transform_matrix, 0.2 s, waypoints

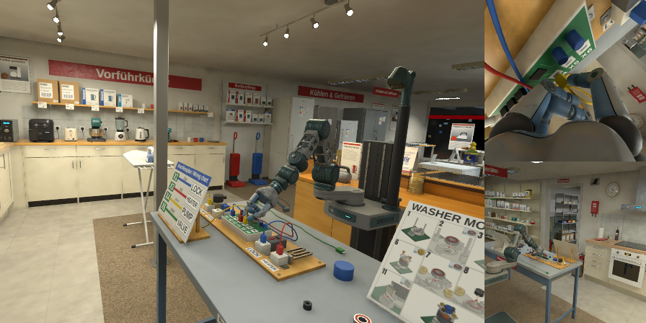R 744 62 78, 78 4 -62, 62 3 78, 0, tips 0 21 129, 18 0 155, 0 -19 96, -16 0 154. Base. Camera 1295 1003 467, -47 -87 -15, -88 47 5
matrix: -0.052 0.621 0.782 0.744 0.999 0.028 0.044 0.062 0.005 0.783 -0.622 0.078; gripper: 0.000; thumb: 0.000 0.021 0.129; index: 0.018 0.000 0.155; middle: 0.000 -0.019 0.096; ring: -0.016 0.000 0.154
base: 0.000 0.000 0.000

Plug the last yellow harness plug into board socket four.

matrix: -0.052 0.627 0.777 0.745 0.999 0.028 0.045 0.063 0.006 0.778 -0.628 0.070; thumb: 0.000 0.028 0.121; index: -0.001 0.000 0.145; middle: 0.000 -0.023 0.098; ring: 0.002 0.000 0.145
